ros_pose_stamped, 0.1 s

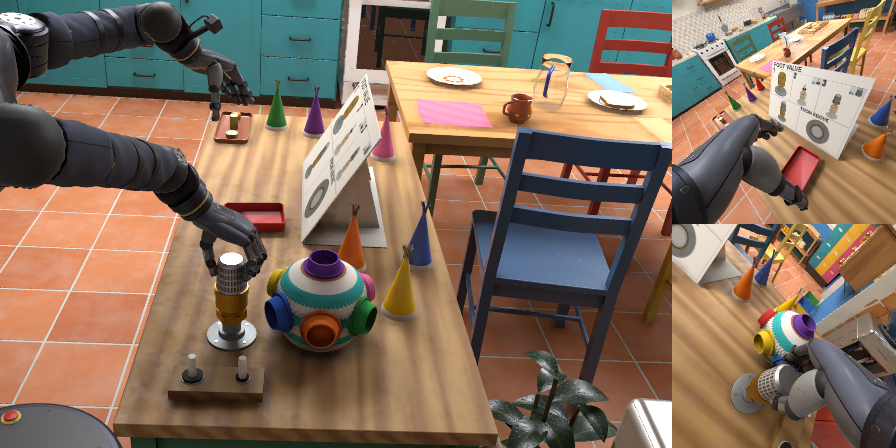R 533 -45 947, -1 -1 -100, 96 29 -1, 41, tips 14 19 124, 21 75 125, 4 74 125, -12 68 122, -28 70 110. L 460 311 1099, 34 -14 -93, -38 -93 0, 96, tips 15 12 123, 21 -106 124, 4 -106 125, -13 -107 122, -28 -104 102. Base. Camera 742 -1024 1615, -3 87 -50, 99 8 7
right_pose: {position: {x: 0.5327, y: -0.0447, z: 0.9473}, orientation: {x: 0.598, y: 0.802, z: -0.005, w: 0.000}}
right_gripper: {position: 0.0407}
right_thumb: {thumb_x: 0.0144, thumb_y: 0.0191, thumb_z: 0.1243}
right_index: {index_x: 0.0210, index_y: 0.0754, index_z: 0.1254}
right_middle: {middle_x: 0.0037, middle_y: 0.0742, middle_z: 0.1254}
right_ring: {ring_x: -0.0124, ring_y: 0.0676, ring_z: 0.1217}
right_little: {little_x: -0.0277, little_y: 0.0699, little_z: 0.1095}
left_pose: {position: {x: 0.4601, y: 0.3110, z: 1.0994}, orientation: {x: 0.964, y: -0.190, z: 0.181, w: 0.036}}
left_gripper: {position: 0.0960}
left_thumb: {thumb_x: 0.0150, thumb_y: 0.0120, thumb_z: 0.1231}
left_index: {index_x: 0.0211, index_y: -0.1057, index_z: 0.1242}
left_middle: {middle_x: 0.0040, middle_y: -0.1062, middle_z: 0.1253}
left_ring: {ring_x: -0.0125, ring_y: -0.1069, ring_z: 0.1215}
left_little: {little_x: -0.0281, little_y: -0.1044, little_z: 0.1022}
base: {forward: 0.0000, left: 0.0000, turn_left: 0.000}

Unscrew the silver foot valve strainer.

right_pose: {position: {x: 0.5319, y: -0.0449, z: 0.9491}, orientation: {x: 0.441, y: 0.897, z: -0.003, w: -0.003}}
right_gripper: {position: 0.0254}
right_thumb: {thumb_x: 0.0159, thumb_y: 0.0470, thumb_z: 0.1164}
right_index: {index_x: 0.0203, index_y: 0.0581, index_z: 0.1214}
right_middle: {middle_x: 0.0047, middle_y: 0.0636, middle_z: 0.1223}
right_little: {little_x: -0.0276, little_y: 0.0697, little_z: 0.1095}
left_pose: {position: {x: 0.4597, y: 0.3112, z: 1.0994}, orientation: {x: 0.964, y: -0.190, z: 0.181, w: 0.035}}
base: {forward: 0.0001, left: 0.0000, turn_left: 0.000}
